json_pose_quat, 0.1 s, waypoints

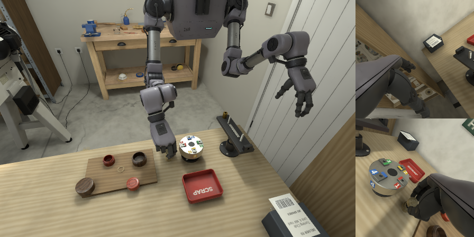R 583 -293 52, 1 1 -100, 98 21 1, 21, tips 15 29 124, 22 66 125, 5 65 124, -12 42 56, -28 39 51. L 618 176 218, 0 0 -100, -100 0 0, 96, tips 15 12 123, 26 -105 124, 5 -106 125, -11 -40 66, -27 -38 60. Base. Camera 1016 -390 600, -73 22 -65, 28 96 2
{"right": {"position": [0.583, -0.293, 0.052], "rotation": [0.000, -0.628, -0.778, -0.005], "gripper": 0.021, "thumb": [0.015, 0.029, 0.124], "index": [0.022, 0.066, 0.125], "middle": [0.005, 0.065, 0.124], "ring": [-0.012, 0.042, 0.056], "little": [-0.028, 0.039, 0.051]}, "left": {"position": [0.618, 0.176, 0.218], "rotation": [0.000, -0.707, 0.707, 0.000], "gripper": 0.096, "thumb": [0.015, 0.012, 0.123], "index": [0.026, -0.105, 0.124], "middle": [0.005, -0.106, 0.125], "ring": [-0.011, -0.040, 0.066], "little": [-0.027, -0.038, 0.060]}, "base": [0.000, 0.000, 0.000]}

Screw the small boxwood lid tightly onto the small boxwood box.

{"right": {"position": [0.581, -0.295, 0.044], "rotation": [-0.001, -0.630, -0.776, -0.002], "gripper": 0.007, "thumb": [0.019, 0.057, 0.113], "index": [0.021, 0.050, 0.120], "middle": [0.005, 0.052, 0.119], "ring": [-0.011, 0.041, 0.057], "little": [-0.027, 0.039, 0.052]}, "left": {"position": [0.618, 0.176, 0.219], "little": [-0.027, -0.037, 0.061]}, "base": [-0.001, 0.000, 0.000]}
